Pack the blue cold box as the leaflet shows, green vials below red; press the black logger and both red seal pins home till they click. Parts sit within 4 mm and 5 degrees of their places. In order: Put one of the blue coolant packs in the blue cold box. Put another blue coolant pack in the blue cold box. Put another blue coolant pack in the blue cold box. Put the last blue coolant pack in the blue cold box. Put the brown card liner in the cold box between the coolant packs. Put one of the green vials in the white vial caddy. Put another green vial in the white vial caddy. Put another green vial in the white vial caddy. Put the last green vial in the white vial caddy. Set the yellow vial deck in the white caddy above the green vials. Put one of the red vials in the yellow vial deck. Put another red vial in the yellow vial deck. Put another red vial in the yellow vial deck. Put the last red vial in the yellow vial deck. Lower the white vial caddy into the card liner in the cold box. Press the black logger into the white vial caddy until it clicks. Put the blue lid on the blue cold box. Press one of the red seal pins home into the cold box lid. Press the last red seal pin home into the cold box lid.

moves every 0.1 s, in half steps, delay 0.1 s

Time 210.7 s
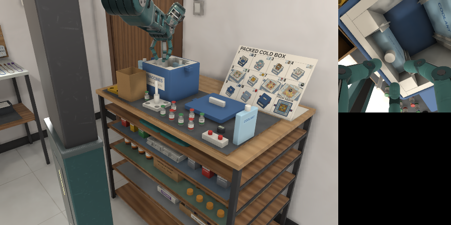C526 R495587592497600499594503465040t500469653i522513653m476514653e496541524

R587496425494532510500t500503500
R584502423495534509500
R578508421496534509500
R576508420498532510500
R575508418498532510500
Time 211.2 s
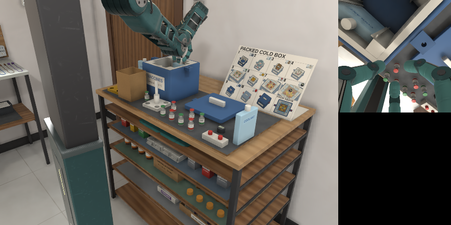C526 R517586573487599498579509439035t500474653i522513653m477513653e509556510

R576508416496534509500
R572510414496534509500
R570508414499532508500
R566508412499532508500
R565508410497534507500
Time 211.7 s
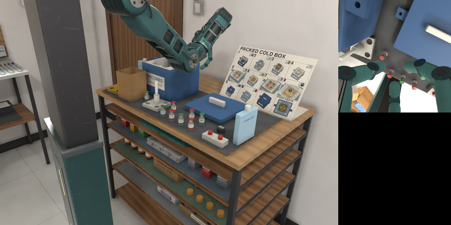C526 R536588550478598503556515419035t500474653i522513653m478513653e518566493

R564508407497534507500
R562506408500534506500
R560506407500534506500
R559506405500534506500
R557506404500534506500
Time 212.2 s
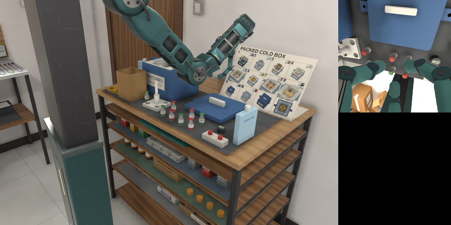C526 R553589526474596510527517405035t500474653i522513653m478513653e524571476

R555508403500536506500
R553506403500536506500
R552506400500536506500
R547510400500536504500
R545514402500536504500
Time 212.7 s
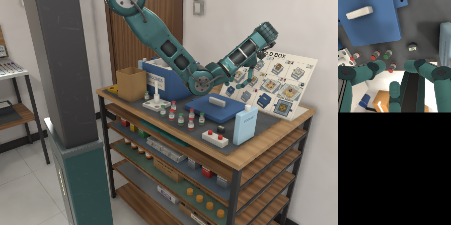C526 R568591501473594520494519402035t500474653i522513653m478513653e527574460

R539514412500532504500
R531516426500526504500
R520514450499518502500
R510510469499512502500
R505504487
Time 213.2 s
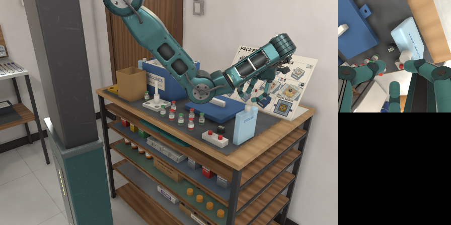C526 R577595480475593528467519407035t500474653i522513653m478513653e527575447

hold
hold
R500500500
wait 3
R501500503
hold
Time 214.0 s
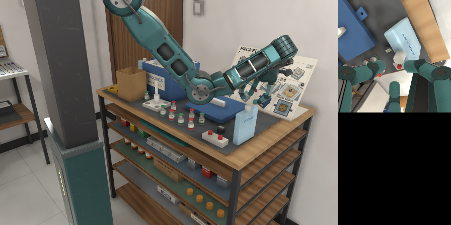C526 R578595478475593528465519408035t500474653i522513653m478513653e527575447

hold
hold
R500512500
R502524501
R502536501
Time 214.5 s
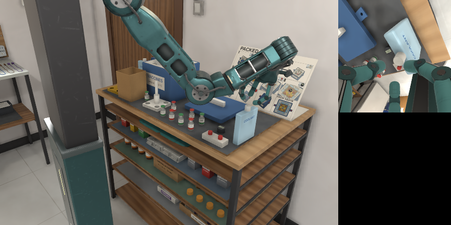C526 R578597478475593528465519408035t500474653i522513653m478513653e527575447

R500540500
R500536500
R500528500
R500518500
R500510500
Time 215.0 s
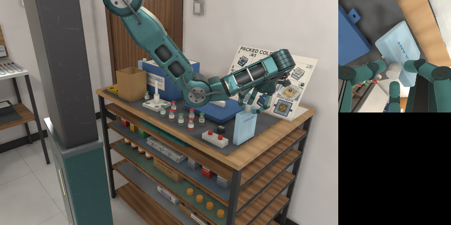C526 R578605478475593528465519408035t500474653i522513653m478513653e524577447

hold
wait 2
Rt500506500i495497500m504497500
hold
Rt500506500i495497500m505497500
Rt500506500i495497500m505497500
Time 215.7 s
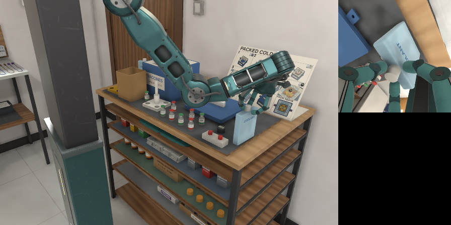C526 R578606478475593528465519408028t500479653i519511653m480511653e524577447

Rt500501500i495497500m505497500
Ri495497500m502499500
Ri495497499m500500499
Rt500508497i494496496m508496496
Rt500517492i485491490m518489490
Rt500521490i481489487m523486486
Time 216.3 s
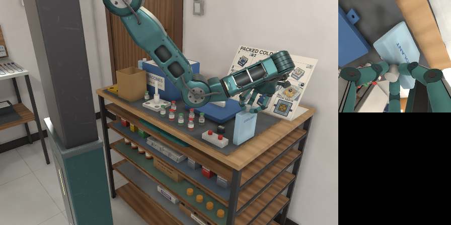C526 R578606478475593528465519408018t500481653i513507652m484509653e524577447

R499494502m522487487
R499480502t500519491m521487487
R507454505501500498500t500520490i481489487m523486486
R519426512t500522488i481489487m526484483
R528406522t500524486i479488485m528483480
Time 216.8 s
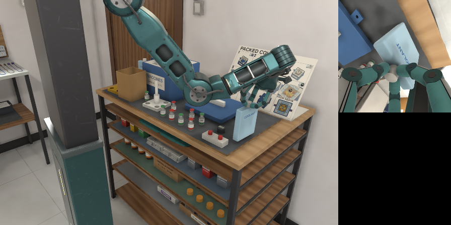C526 R579601479476593528465519408015t500482653i510506650m484509652e525577447

R538396530t500525485i478487484m529482478
R542398536502498501500m529482479
R543400538t500525486m529481479
R541402538500498500500i478487485m529481479
R540400539m529481479
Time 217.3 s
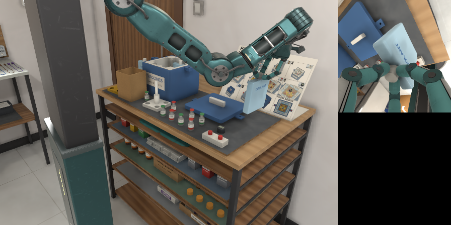C526 R590575488475593528466519408014t500483652i510506650m484509652e540562451

R537406538m529481478
R532416534m529481478
R524434527i479488485m529480478
R514456518t499525486m528480478
R507476509t499525486m528480478
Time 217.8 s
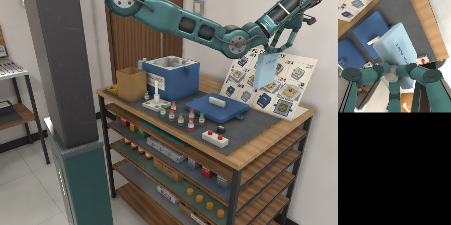C526 R598554497475593528467519408014t500483653i510506650m484509652e552542457

R502488501t499525486m528480478
Rt499525486m528480478
Rt499525486m528479478
Rt499525486m528479478
Rt499525486i479488486m528479478 B500500499
Rt499525486m528479478 B500500494
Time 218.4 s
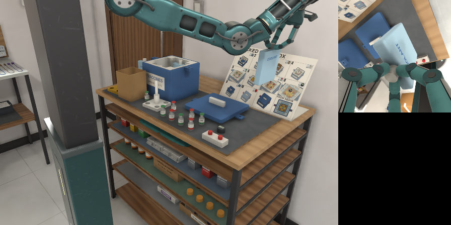C526 R599552497476593528467519408014t500483653i510506650m484509652e553539458

Rt499525486m528479478 B500500486
Rt499525486m528479478 B500500477
Rt499525485i480488486m528478477 B500500470
R501496496t499525485m528478477 B500500463
Rt499525486m528478478 B500500457
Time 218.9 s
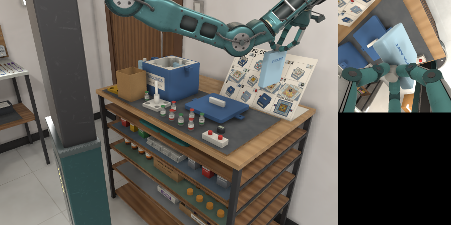C526 R602552489477593529461519410014t500483652i510506651m484509652e554539452

R499496497t499525486i480489487m528478478 B500500450
R499498497t499525485m528478477 B500500444
Rt499525485m528478477 B500500438
Rt499525485i481489487m528478477 B500500433
R499496497t499525485m528478477 B500500429
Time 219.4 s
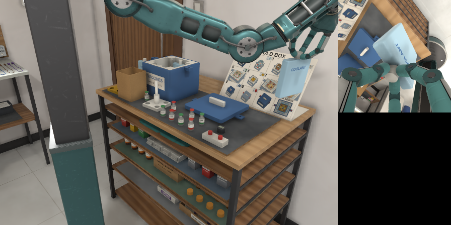C526 R609552460483593533445519419014t500483652i510506651m484509652e555539433

Rt499525486i481489488m528478478 B500500425
Rt499525485m528478477 B500500421
Rt499525485m528478477 B500500418
R496496499t499525485i482490488m528477477 B500500416
Rt499525485m528477477 B500500414
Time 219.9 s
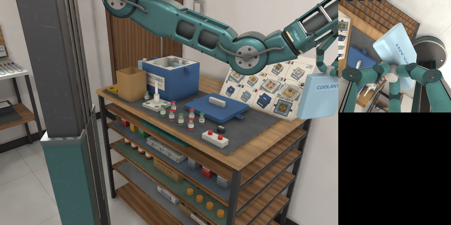C526 R610552417493593536425519437014t500483652i510506651m484509652e550539406

Rt499525485m527477477 B500500414
Rt499525485i482490489m527477477 B500500413
Rt499525485m527477477 B500500414
Rt499525485m527477477 B500500416
Rt499525485i483490489m527477477 B500500418
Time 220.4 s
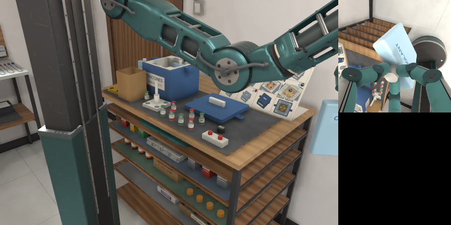C526 R596552369505593537409519464014t500483652i510506651m484509652e536539378

Rt499525485m527477477 B500500420
Rt499525485m527477477 B500500423
Rt499525485i483491490m527477477 B500500427
Rt498525485m527477477 B500500431
Rt498525485m527477477 B500500436
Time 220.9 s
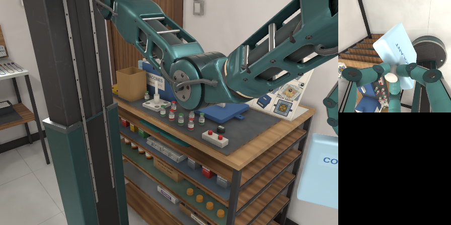C526 R571552333515593534402519492015t500483652i510506651m484509652e516539358

R501498503t498525485i484491490m527476477 B500500442
Rt498525485m527476476 B500500448
Rt498525485m527476477 B500500455
R501496503t498525485i484491491m527476477 B500500462
Rt498525485m527476477 B500500468
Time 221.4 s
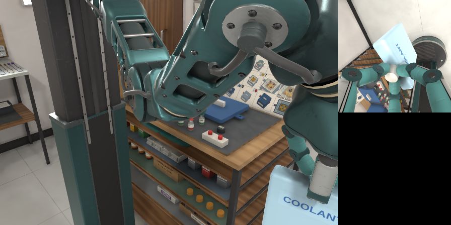C526 R547552311522593530403519512015t500483652i510506651m485509652e498539348

Rt498525485m527476477 B500500475
Rt498525485i485491491m527476477 B500500483
R501496503t498525485m527476477 B500500491
Rt498525485m527476477 B499500497
Rt498525485m527476476 B494500500
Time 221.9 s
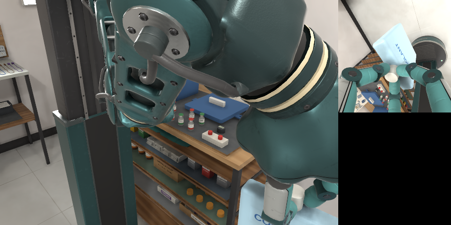C526 R536552304524593528404519520015t500483652i510506651m485509652e491539344

Rt498525485m527476476 B487500501
Rt498526485i485492492m527476477 B480500500
Rt498526485m527476477 B473500500
Rt498526485i486492492m527475477 B466500500
Rt498525485m527475477 B460500500
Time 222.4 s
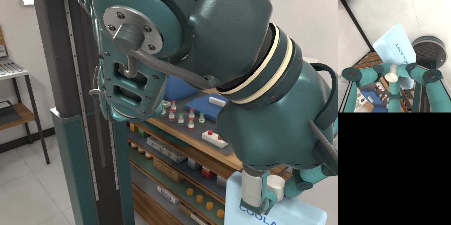C526 R532553310524593528404519520015t500483652i510506651m485509652e486539350

R499496504t498526485m527475476 B454500500
Rt498526485m527475476 B448500500
Rt498526485m527475476 B443500500
Rt498526485m527475476 B439500500
Rt498526485i487493492m526475476 B435500500
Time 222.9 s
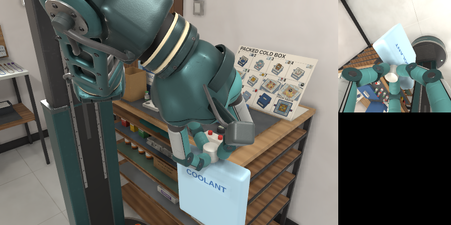C526 R515553329524593528404519520015t500483652i510506651m485509652e469539369

Rt498526485m526475476 B431500500
Rt498526485i487493493m526475476 B429500500
Rt498526485m526475476 B427500500
Rt498526485i487493493m526475476 B426500500
Rt498526485i487493493m526475476 B425500500
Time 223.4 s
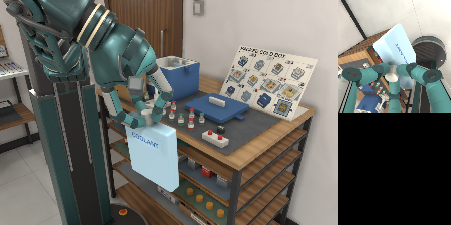C526 R491552356524593528404519520015t500483652i511506651m485509652e445539397

Rt498526485i487493493m526475476 B426500500
Rt498526484m526475476 B426500500
Rt498526484m526475476 B428500500
Rt498526485i488493494m526474476 B431500500
Rt498526485m526474476 B434500500
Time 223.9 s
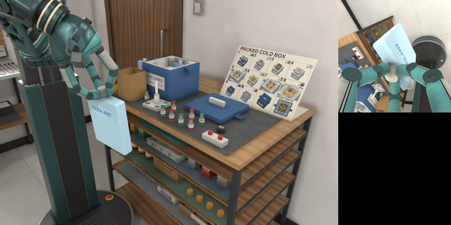C526 R464552386524593528404519520015t500483652i511506651m485509652e419539426

Rt498526485m526474476 B438500500
Rt498526484m526474476 B442500500
Rt498526485m526474476 B447500500
Rt498526485m526474476 B452500500
Rt498526485m526474476 B459500500
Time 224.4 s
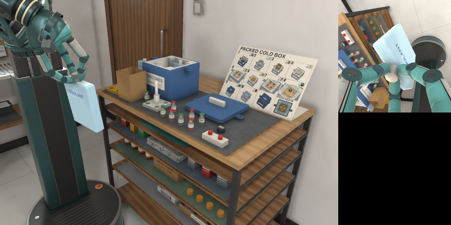C526 R443552410524593528404519520015t500483652i511506651m485509652e398539450

Rt498526484m526474476 B464500500
Rt498526484m526474476 B471500500
Rt498526484m526474476 B478500500
Rt498526485m526474476 B486500500
Rt498526485m526474476 B492500500
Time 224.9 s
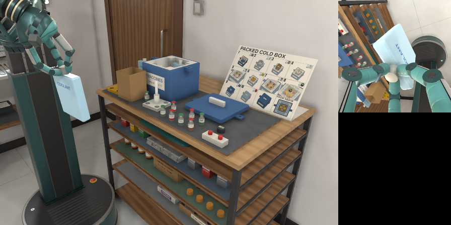C526 R431552424524593528404519520015t500483652i511506651m485509652e386539463

Rt498526485m526474476 B498500502
Rt498526485m526474476 B500500507
Rt498526485m526474476 B501500515
Rt498526485m526474476 B500500523
Rt498526485i488494494m526474476 B500500531
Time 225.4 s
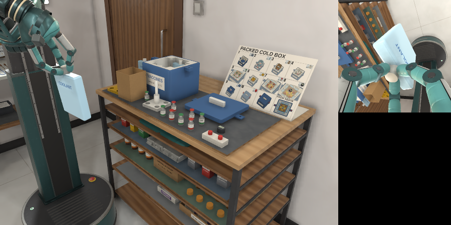C526 R433553426524593529404519518015t500483652i511506651m485509652e386539465

R500496504t498526485m526474476 B500500537
Rt498526485m526474476 B500500544
R502498501t498526485m526474476 B500500550
R502498501t498526485m526474476 B500500556
Rt498526485m526474476 B500500562
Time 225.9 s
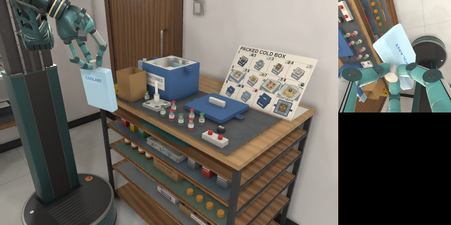C526 R451552439519593532402519504015t500483652i511506651m485509652e399539472

Rt498526485m526474476 B500500567
Rt498526485m526474476 B500500572
Rt498526485m526474476 B500500575
R499496502t498526485m526474476 B500500579
Rt498526485m526474476 B500500581
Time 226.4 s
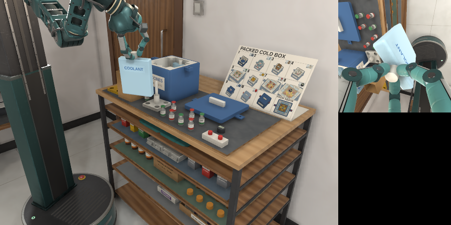C526 R477552468511593535404519480015t500483652i511506651m485509652e419539486

Rt498526485i488494494m526474476 B500500585
Rt498526485i488494494m526474476 B500500586
Rt498526485i488494494m526474476 B500500587
Rt498526485i488494494m526474476 B500500586
R497498501t498526485i488494494m526474476 B500500586
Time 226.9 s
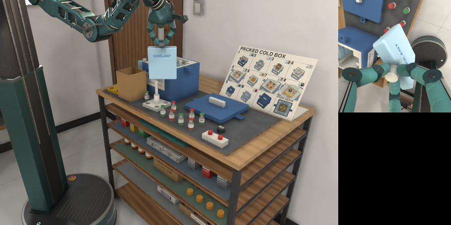C526 R496552507500593537413519454015t500483652i511506652m485509652e437539511

Rt498526485i488494494m526474476 B500500585
Rt498526485i488494494m526474476 B500500583
Rt498526485i488494494m526474476 B500500580
Rt498526485i488494494m526474476 B500500577
Rt498526485i488494494m526474476 B500500574
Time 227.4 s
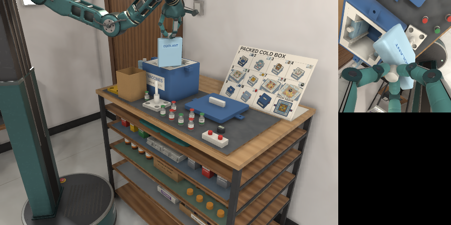C526 R505552554489593535431519430015t500483652i511506652m485509652e447540540

Rt498526485i488494494m526474476 B500500568
R499496497t498526485i488494494m526474476 B500500564
Rt498526485i488494494m526474476 B500500559
Rt498526485i488494494m526474476 B500500553
Rt498526485i488494494m526474476 B500500546
